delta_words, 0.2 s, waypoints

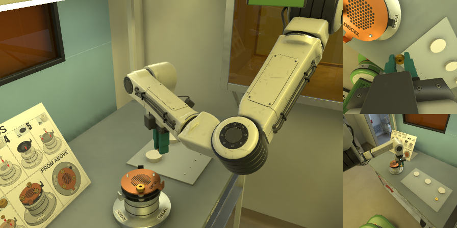R -31 536 837, 0 100 0, -50 0 87, 22. Base. Camera 688, 0 45 89, 100 0 0

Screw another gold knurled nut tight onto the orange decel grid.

R left 14 up 7 near 12 ccw 10 close 6 B500500500
